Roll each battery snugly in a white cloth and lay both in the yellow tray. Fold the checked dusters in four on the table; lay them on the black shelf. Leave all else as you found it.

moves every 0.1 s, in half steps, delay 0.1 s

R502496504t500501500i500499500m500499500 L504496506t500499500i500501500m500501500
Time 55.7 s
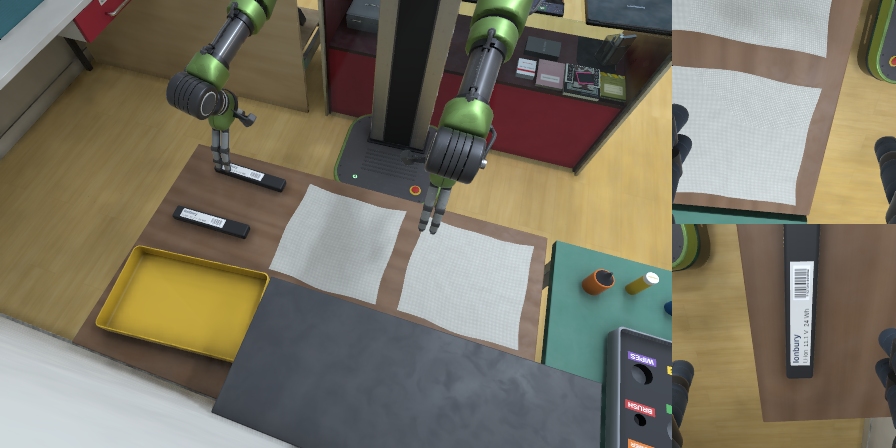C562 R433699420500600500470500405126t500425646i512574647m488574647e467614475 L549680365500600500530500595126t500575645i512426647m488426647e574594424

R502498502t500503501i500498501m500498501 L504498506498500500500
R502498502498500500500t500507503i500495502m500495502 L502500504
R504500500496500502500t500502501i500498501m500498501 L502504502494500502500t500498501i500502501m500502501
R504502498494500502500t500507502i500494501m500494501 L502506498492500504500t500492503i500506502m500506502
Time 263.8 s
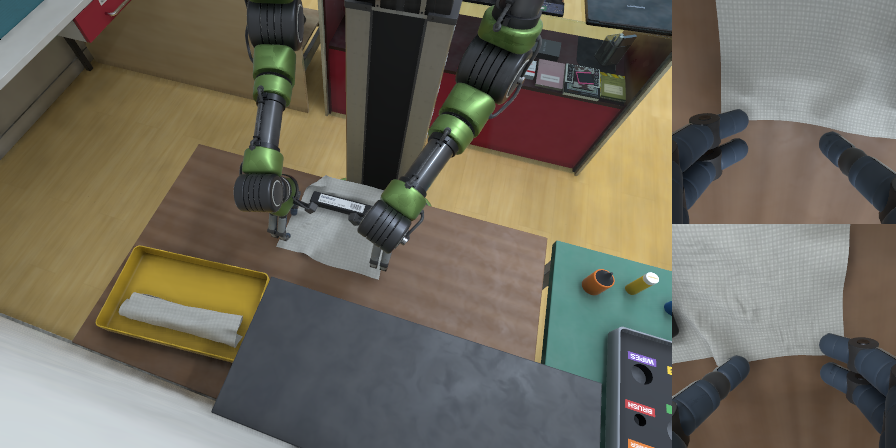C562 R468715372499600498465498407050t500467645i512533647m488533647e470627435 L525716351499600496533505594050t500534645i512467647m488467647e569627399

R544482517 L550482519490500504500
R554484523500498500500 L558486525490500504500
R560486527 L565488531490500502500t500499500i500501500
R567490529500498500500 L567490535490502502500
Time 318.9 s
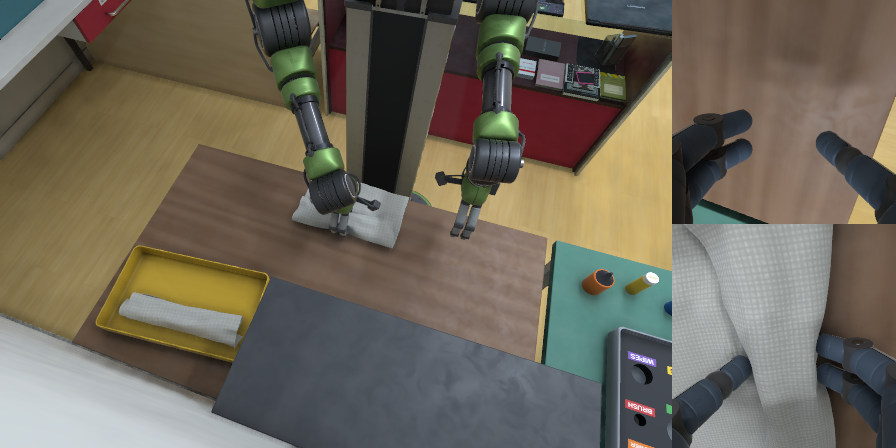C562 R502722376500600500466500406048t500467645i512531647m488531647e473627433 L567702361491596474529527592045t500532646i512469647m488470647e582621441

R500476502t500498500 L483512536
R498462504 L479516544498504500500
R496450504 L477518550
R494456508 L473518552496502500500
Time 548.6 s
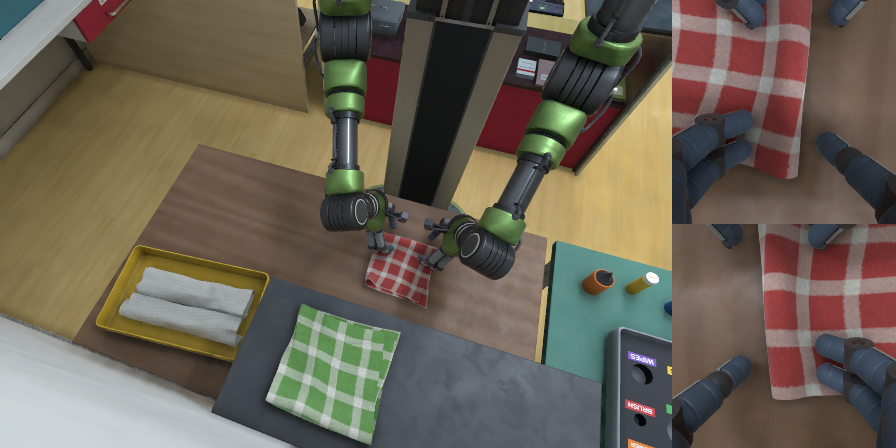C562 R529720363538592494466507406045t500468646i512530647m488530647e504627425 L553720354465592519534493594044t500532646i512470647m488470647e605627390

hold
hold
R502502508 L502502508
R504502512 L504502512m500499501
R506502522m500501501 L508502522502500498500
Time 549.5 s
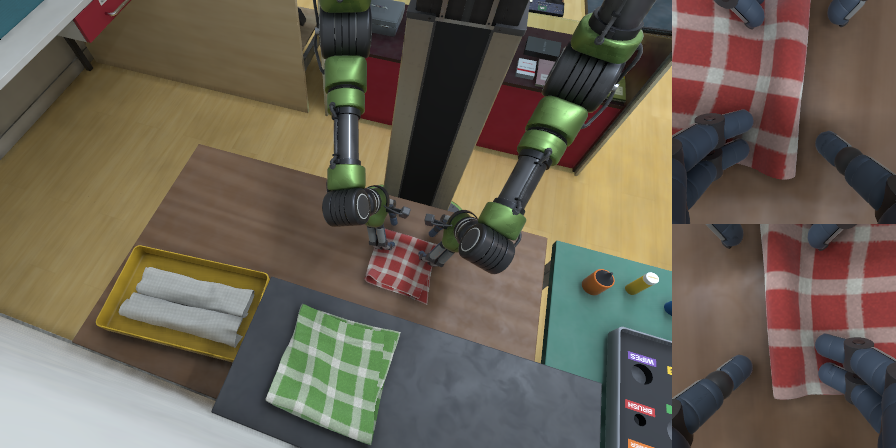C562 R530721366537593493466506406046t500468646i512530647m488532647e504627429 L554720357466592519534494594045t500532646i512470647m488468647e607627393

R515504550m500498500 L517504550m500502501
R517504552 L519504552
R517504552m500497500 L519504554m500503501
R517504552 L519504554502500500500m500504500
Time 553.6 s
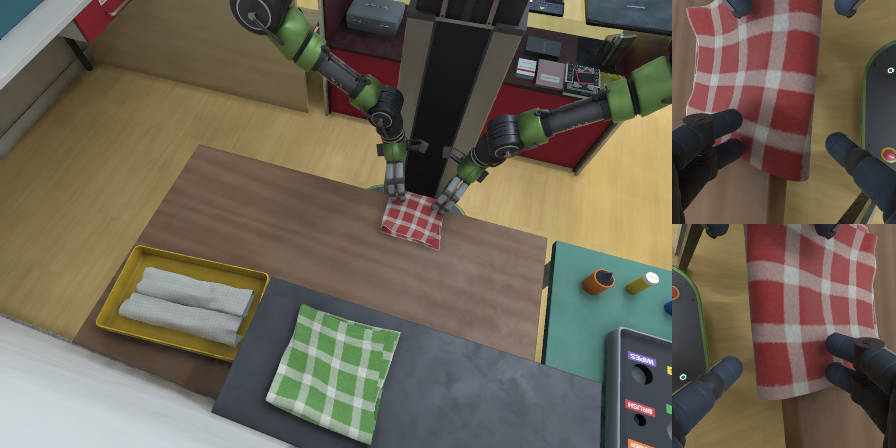C562 R539726397514573433474437427059t500461646i512537647m488537647e464618441 L564726388444572459527563573059t500539645i512462647m488463646e653616390

R491502470t500499500i500501500m500501500 L491502470t500501500i500499500m500498500
R492500474 L492500472
R494500478t500501500i500499500m500499500 L492500478t500499500i500501500m500501500
R496498486t500505499i500497499m500496499 L494498486t500495500i500504500m500504500
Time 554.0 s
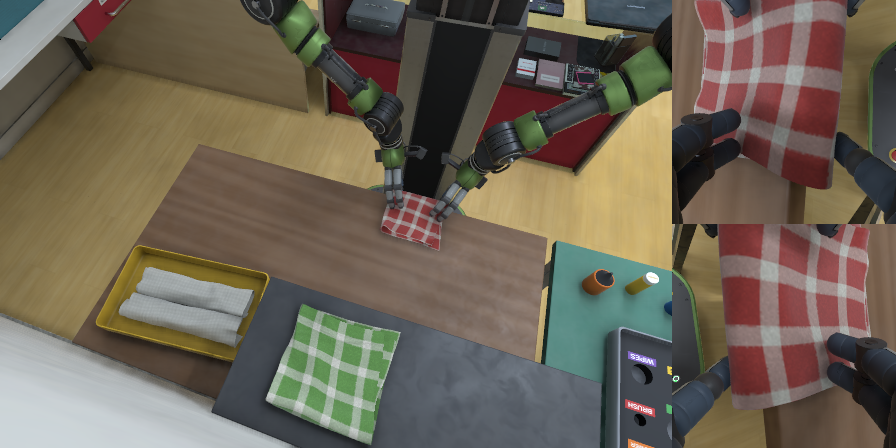C562 R537726393514573433474437427061t500461646i512538647m488538647e468618448 L563726384444572458527563573061t500539645i512462647m488461646e653617400

Rt500503500i500497500m500497500 Lt500497500i500503500m500503500
R500496498t500505500i500496500m500496500 L498494498t500496500i500503500m500503500
R500494500t500513498i500489499m500490499 L500494500t500490498i500508499m500508499
R500492502t500521495i500483497m500483497 L502492502t500499500i500501500m500501500
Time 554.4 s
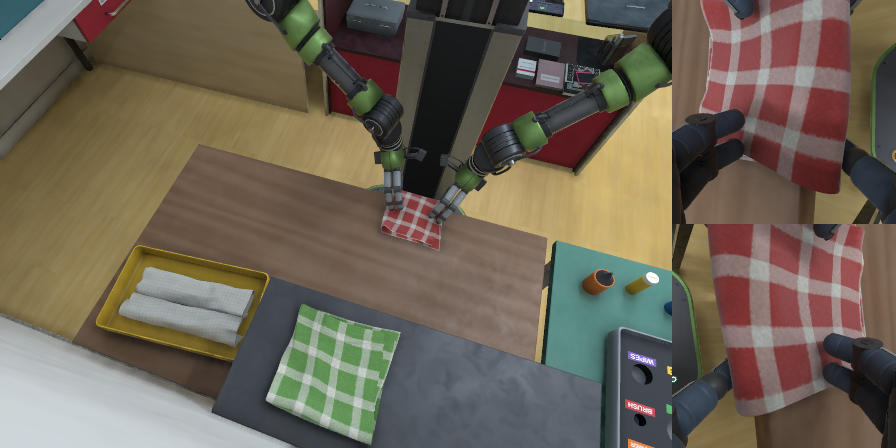C562 R537726392514573433474437427053t500465645i512535646m488535647e469618450 L562726383444572458527563573054t500536645i512465647m488465646e652617403

R500492502t500522493i500482496m500482496 L502492502t500493499i500506499m500506499
R500492502t500516496i500487498 L502492502t500487497i500511498m500510498
R502492500t500510499i500495500m500495500 L502494504t500485496i500512498m500512498
R502492500t500505501i500501502m500501502 L500494504t500502501i500501501m500501501
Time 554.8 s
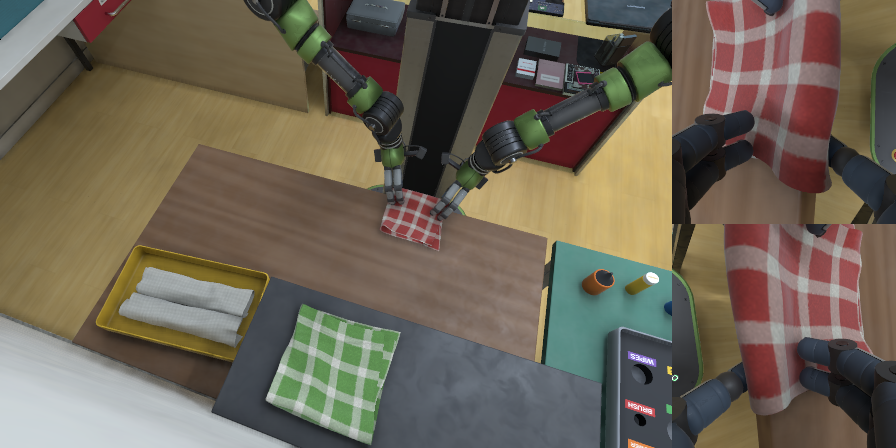C562 R537725393513573433474438426021t500479642i512517643m488517643e468618450 L563724383445572458527563573035t500526644i512474645m488473645e653616403

R502492500t500501501i500504502m500504502 L500494502t500501501i500499501m500498501
R502494500t500502500i500502501m500502501 L500494502t500498501i500500501m500500501
R502494502t500503500m500500501 L502494504i500503500
R502494504 L502494506m500503500
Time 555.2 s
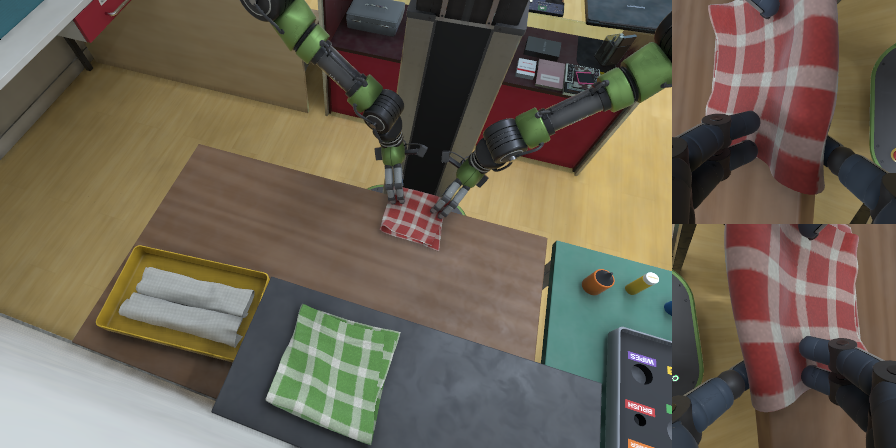C562 R537723393514573433474438426024t500478644i512519645m488519645e467617450 L563723384445572458527563573032t500524644i512476646m488475646e654616401

R502494506 L502494506t500497500i500503500m500502500
R502494506t500504500i500499501m500499500 L502494506t500497500m500502500
R502494506m500499500 L502494506t500497500i500503500m500503500
R502494504i500498500m500498499 L502494506t500496499i500504499m500504499
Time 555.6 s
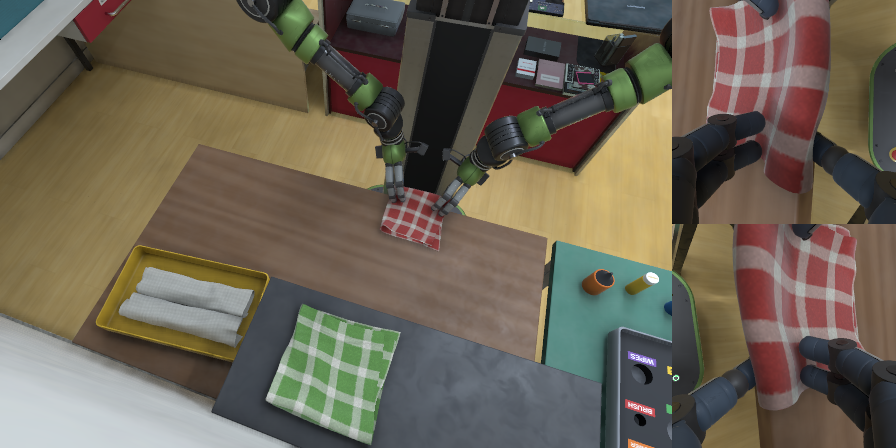C562 R538723394514573433474437427020t500481644i512519646m488518646e465617448 L563723385444572458527563573025t500520644i512479646m488478646e655615399

R502494504t500503499i500497499m500497499 L502494506t500500502i500502501m500501501
R502494504t500504499i500496499m500496499 L502494506t500498502i500503501m500503501
R502496506t500504499 Li500507501m500506501
R502498506t500504499i500496500m500497500 L502498504t500495500i500505500m500509500
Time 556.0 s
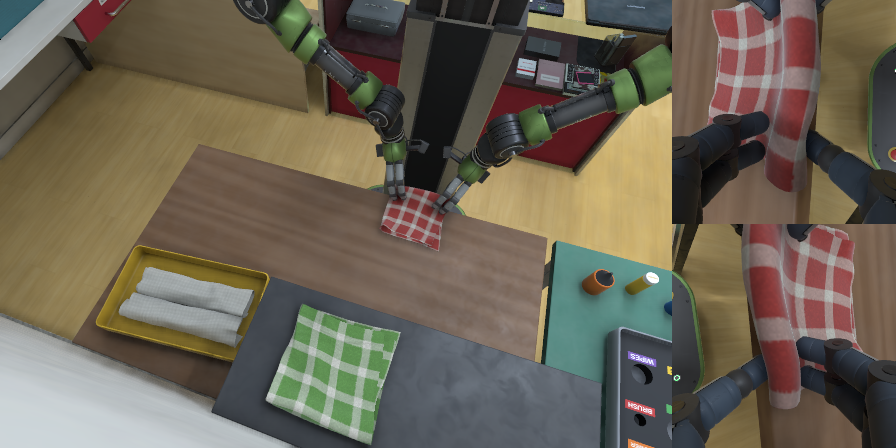C562 R538722394514573433474437427014t500485644i512516645m488515645e464617447 L564722386444572458527563573020t500518646i512482647m488480646e656615397

Rt500504499i500496500m500496500 L502498504t500494500i500506500m500505500
Rt500505498i500496499m500496499 Lm500505500
R500498502t500505499i500496499m500496499 Lt500492497i500507498m500506498
Ri500496499m500496499 L500500502t500484493i500513495m500513496
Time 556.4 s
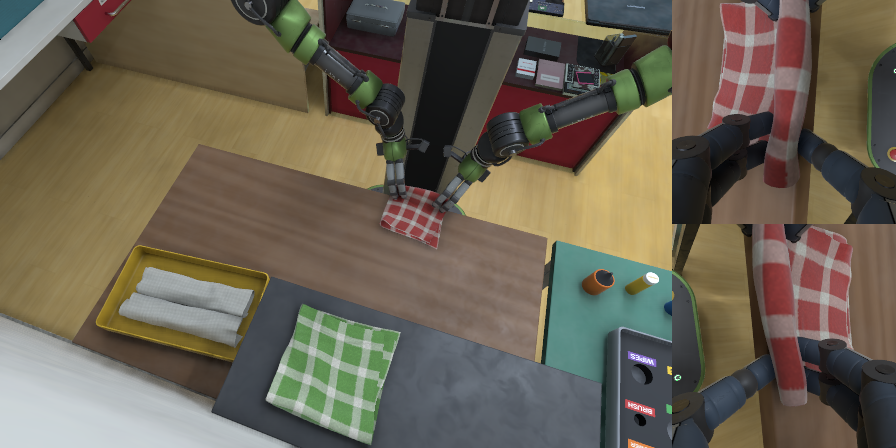C562 R538721395514573433474437427006t500489643i512512645m488512645e464617446 L564721386444572458527563573011t500514646i512487647m488486647e656615396

Lt500480490i500516493m500516493
R500500502t500503499i500496499m500497500 Lt500482490i500515493m500515493
Rt500504499 L502500502
R500500502
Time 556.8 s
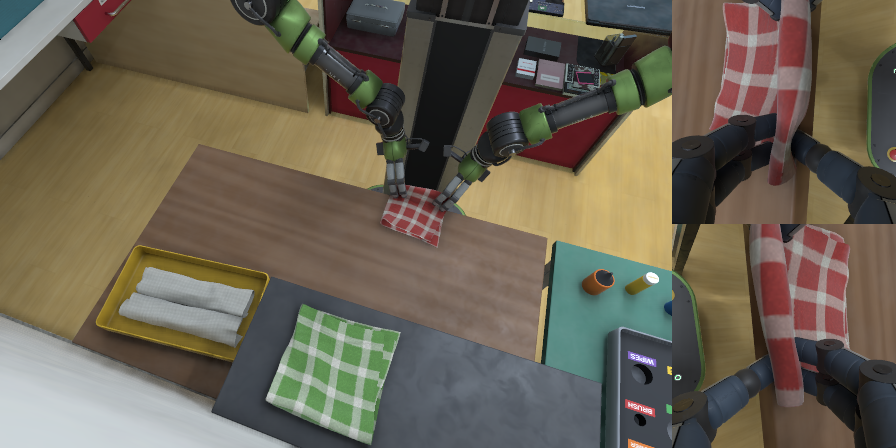C562 R538721395514573433474437427004t500490643i512511645m488510645e464616446 L564721386444572458527563573002t500509644i512491645m488489646e656615396

Ri500496499m500497499 Lt500483491
Li500514494
R500500502t500504498m500496499
hold
L500500502
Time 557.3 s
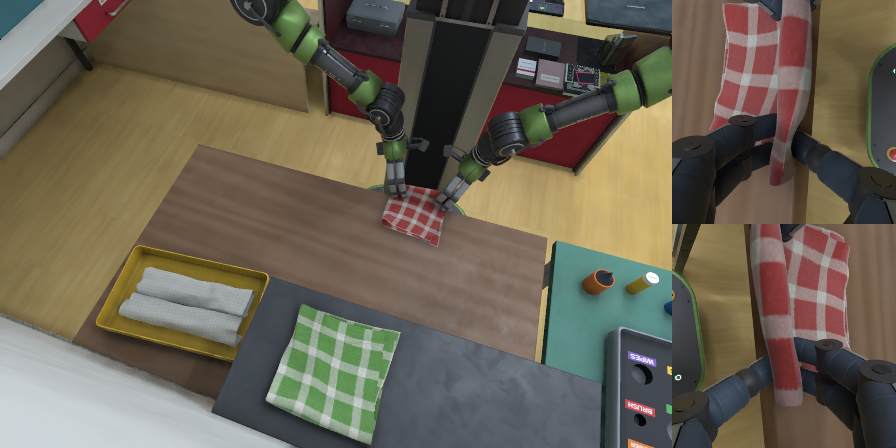C562 R538721395514573433474437427003t500490643i512511645m488510645e463616446 L564721386444572458527563573002t500509644i512491645m488489646e656615395

hold
hold
hold
hold
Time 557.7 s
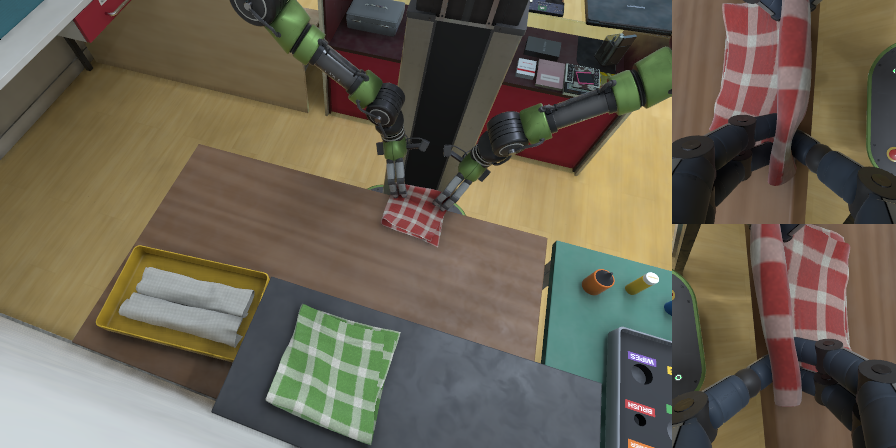C562 R538721395514573433474437427003t500490643i512511645m488509645e463617445 L564721387444572458527563573002t500509644i512491645m488489646e656615395

hold
R500490500 L500490498
R500478498498500500500 L500478496
R500462494 L502462492498498500500
R500450490496500502500 L502450488
R500436484494500502500 L500436482496498500500
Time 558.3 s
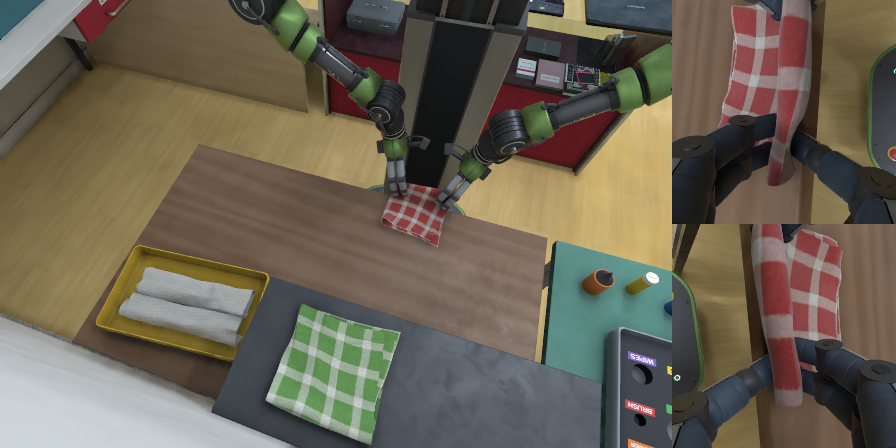C562 R539719395514573433474437427003t500490643i512511645m488509645e462616446 L564719386445572458527563573002t500509644i512491645m488489646e658614396

R500428480494500502500 L500428476496500502500
R500424474494500502500 L501424470494500502500
R499424472494500502500 L501424466494500502500
R501426466494500502500i500495499 L503426462494500502500
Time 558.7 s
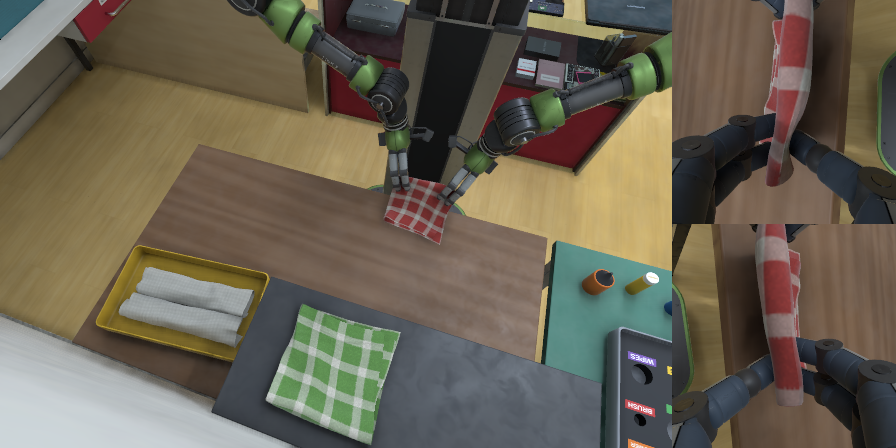C562 R538708392513571431474435429003t500490643i512511645m488509645e459613450 L564708382444571456526565572002t500509644i512491645m488489646e663611403

R501428462494500502500t500505499 L503426458494500502500
R501428456494500502500 L503428454494500502500
R503428454494500502500t500507497i500493497m500495498 L505430452494500502500
R503430450494500502500t500506498i500494498m500496499 L505432448494500502500
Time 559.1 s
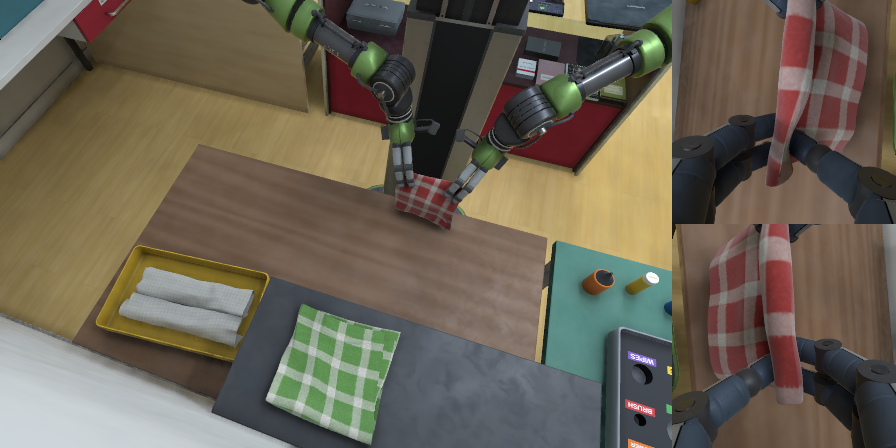C562 R539696386512569429475432431003t500490644i512511646m488509645e461612457 L564695376443569454525567570002t500509644i512491645m488489646e663608418

R505432446494502502500t500508497i500493497m500494498 L505432444494500502500
R505434444494502502500t500510496i500491497m500492497 L507434442494498502500
R507436442494500502500t500508496i500492497m500493497 L507436440494498502500
R507438442494500502500t500506498i500494498m500495498 L507438440494500502500
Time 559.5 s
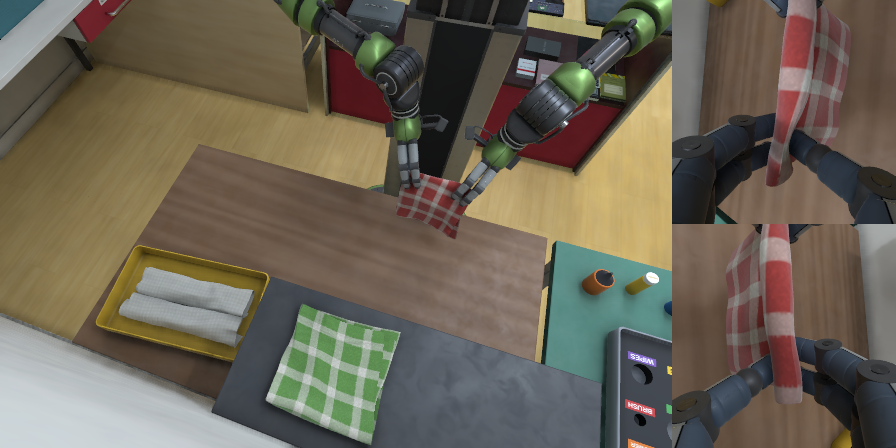C562 R540684377511567427476430433002t500491644i512511646m488509645e467613462 L565684367443567452525569568002t500509644i512491645m488489646e654607435

R507440442494500502500 L507440440492500502500
R507440442492500502500 L509440438492500502500
R509440442492500502500 L511442438492498502500
R511442440492500504500 L513444438492498502500
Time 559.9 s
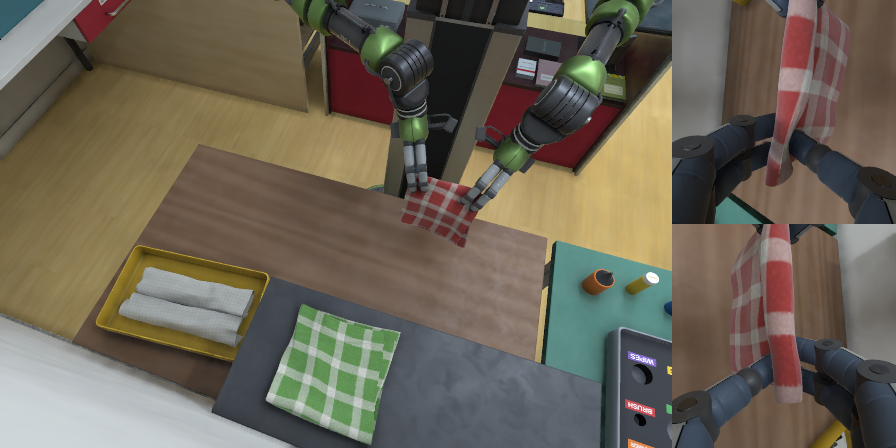C562 R541674368511565424477428435002t500491644i512511646m488509645e474616463 L566674357442564450524572565002t500509644i512491646m488489646e641608444

R513444438492500504500 L513444436492500502500
R513446438492502504500 L513446434492500502500
R513446436492502502500 L515446432492500502500
R513448434492500502500 L515448432492500502500
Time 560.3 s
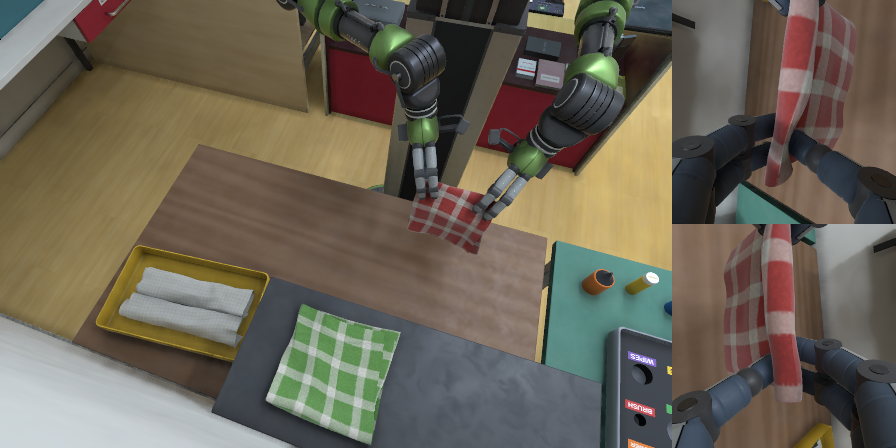C562 R543665358510561422478424438002t500491644i512511646m488509645e481619459 L568665347441561447522575562002t500509644i512491646m488489646e629611445

R513450434492500502500 L515450430490500502500
R513452432490500504500t500508497i500492497m500493498 L513452430490500502500
R511456436t500510495i500490496m500492497 L511456432492500502500
R507468454494500502500t500512494i500488495m500490496 L507468452
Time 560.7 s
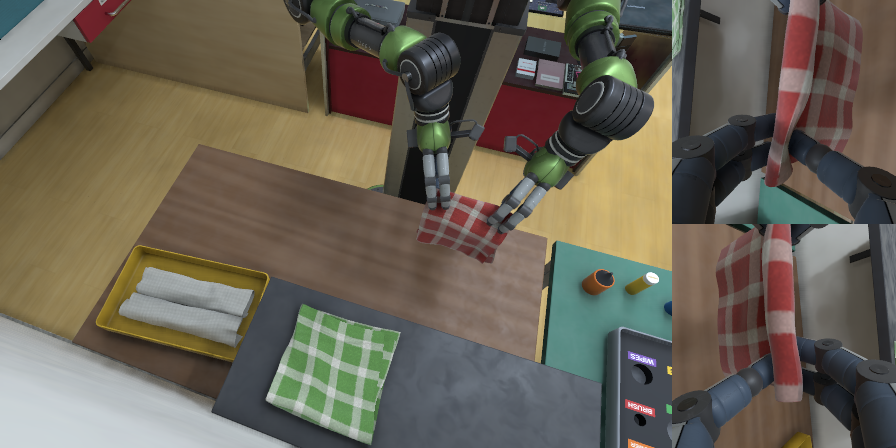C562 R545657347509558419479421442002t500491644i512511646m488509645e488623452 L570657336440558444521578558002t500509644i512491646m488489646e620616440

Rt500514493i500486495m500488495 L506484474
Rt500512494i500488495m500490495
Rt500514493i500487494m500488495 L500498500498498500500
Rt500516492i500485493m500487494 L500498502
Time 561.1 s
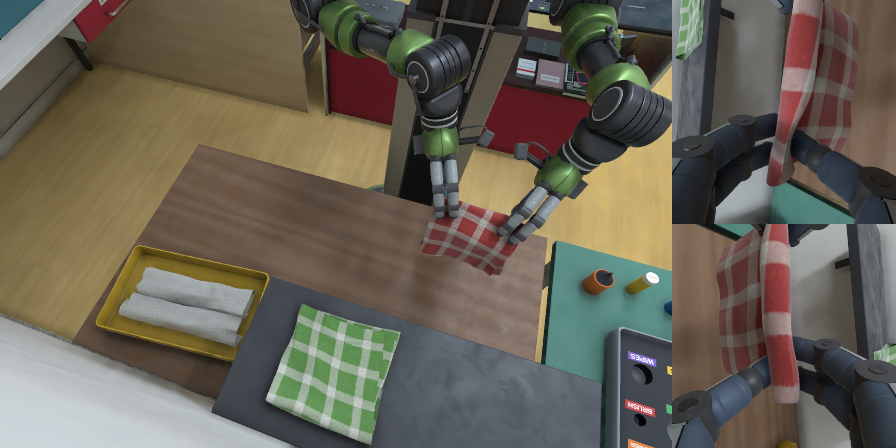C562 R546653341508556418480420444002t500491644i512510646m488509646e492625448 L571653329440556444521580557002t500509644i512491646m488489646e617619435

Rt500517491i500484493m500486494
L502500500500500500500
hold
hold
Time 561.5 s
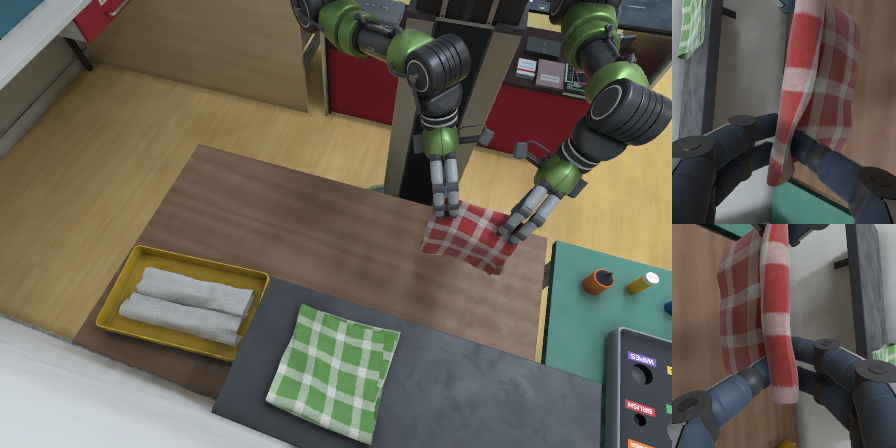C562 R546652341508556417480420444001t500491644i512510646m488509646e492625448 L571653329440556443521580556002t500509644i512491646m488489646e617619435

L500500502
hold
hold
hold
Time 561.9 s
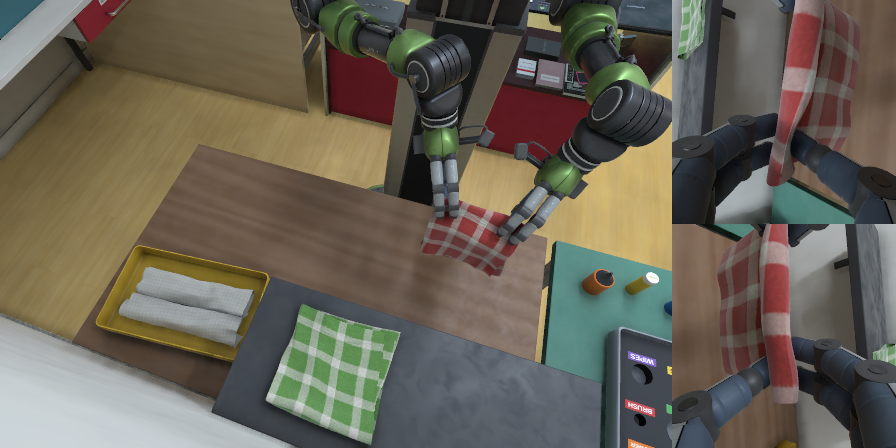C562 R546653341508556417480420444001t500491644i512510646m488509646e492625448 L571653329440556443521580557002t500509644i512491646m488489646e617619435

R502488480498500502500 L502488478498500500500
R503476458496500502500 L503476454496500502500
R505466436494500502500 L505466434494500502500
R505462428492500502500t500515493i500487494m500488495 L507462424492500502500
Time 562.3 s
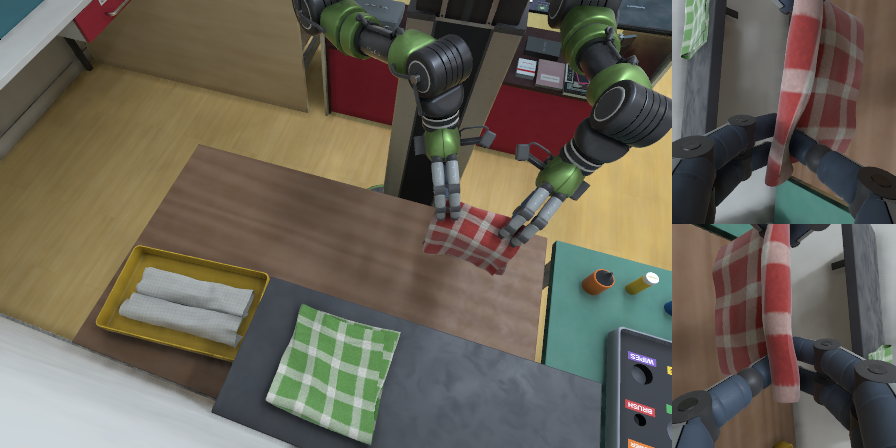C562 R546651338508555417480419445001t500491644i512510646m488509646e493625446 L571651327440555442521580556002t500509644i512491646m488489646e616620432

R503460424492500502500t500512494i500489495m500490496 L507460422492500502500
R503462424492500502500t500514493i500487494m500488495 L505462420492500502500
R499466424494500502500t500516492i500485494m500487494 L501466422494500502500
R497470424494500502500t500517491i500484493m500486494 L499472420494500502500
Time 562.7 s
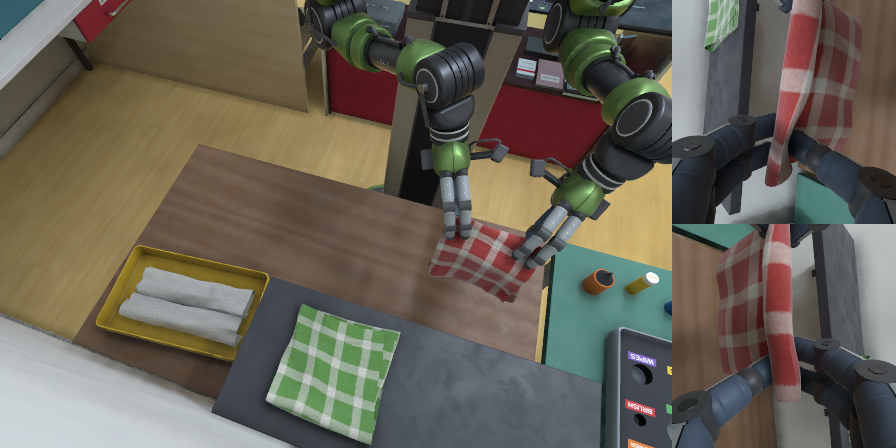C562 R547645326507552415481417448002t500491644i512510646m488509646e500627436 L572645314439552441519583552002t500509644i512491646m488489646e612624421

R493478424 L495478420
R489486424 L491486420
R485494422502500500500 L485494420502498500500
R481498420506502498500 L483498420506498498500
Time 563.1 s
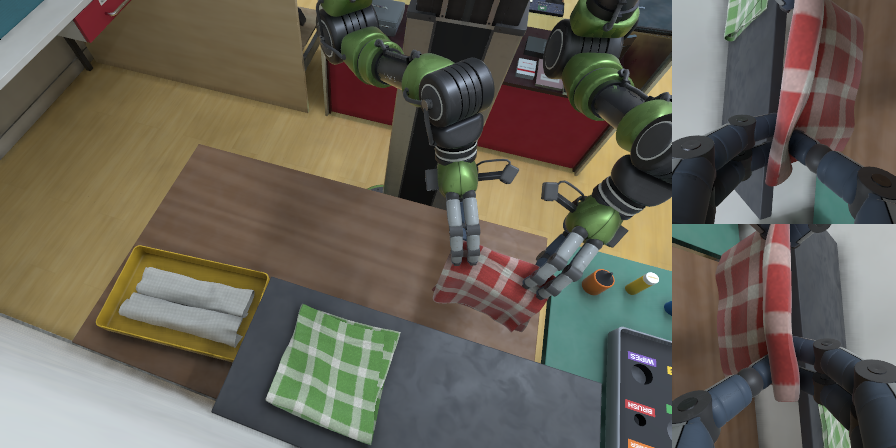C562 R546641313507550413482415450001t500491644i512510646m488509646e505627426 L571641300438550439519584550002t500509644i512491646m488489646e610627407

R479498420510500498500 L481500418508498496500
R477500420512500496500 L479500418512500496500
R475500420514500496500 L477500418514500494500
R473500420514500494500 L477500418514500494500
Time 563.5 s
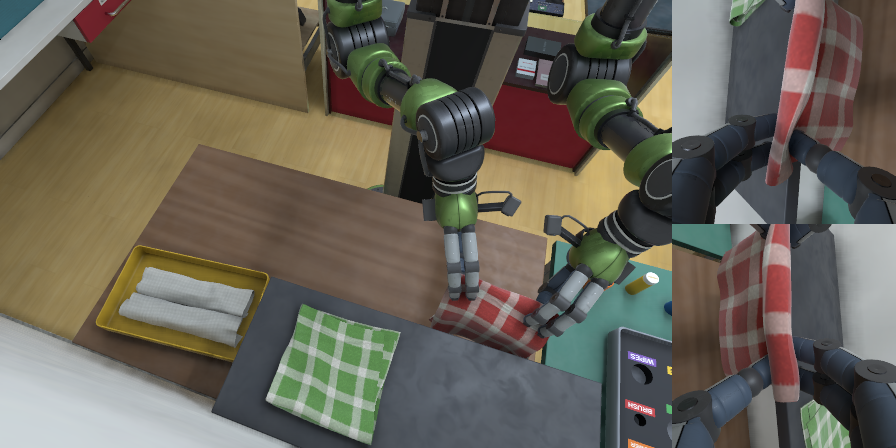C562 R543641299508553416481418446001t500491644i512510646m488509646e509626414 L568642287439553441519582554002t500509644i512491646m488489646e609627391

R473500420516500494500 L475500418514500494500
R471500421516500494500 L475502420516500494500
R471500423518500494500 L475500420518498494500
R471500423518500494500 L475502420518498494500
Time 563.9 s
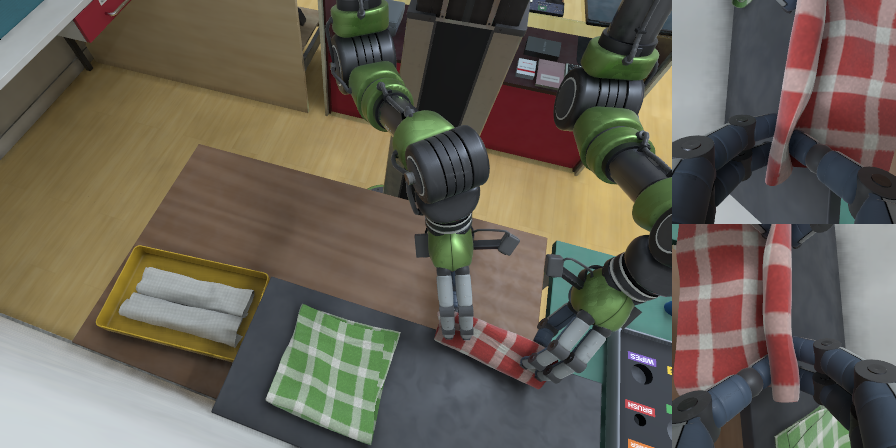C562 R539642285510560421478423440001t500491644i512510646m488509646e511622399 L564642273441560446522577560002t500509644i512491646m488489646e606624373

R471500423520500494500 L473500420520498492500
R473500422520502494500 L473502420520500492500
R473502426520502494500 L475502426520500492500
R475502436520500494500 L479502434520500492500
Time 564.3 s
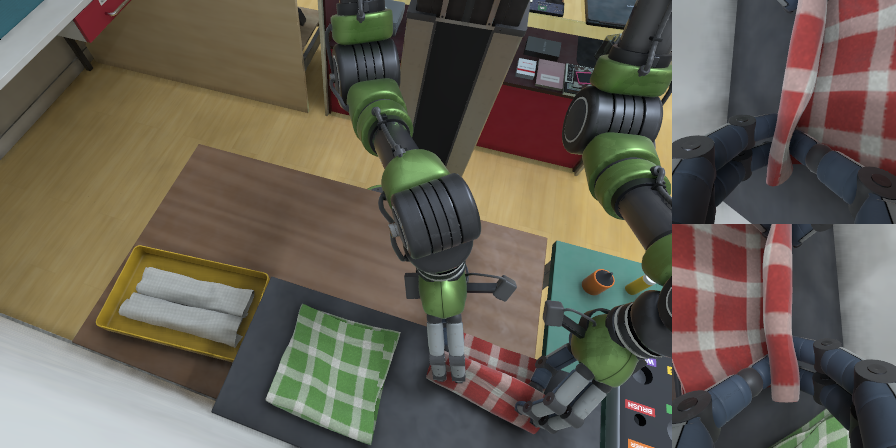C562 R535642272512568427476431432001t500491644i512510646m488509646e511615383 L559643260443567453525569568002t500509644i512491646m488489646e602618356

R479500450516500494500 L483502448516500494500
R485500464514500494500 L487500462512500494500
R490500482 L492500480
hold
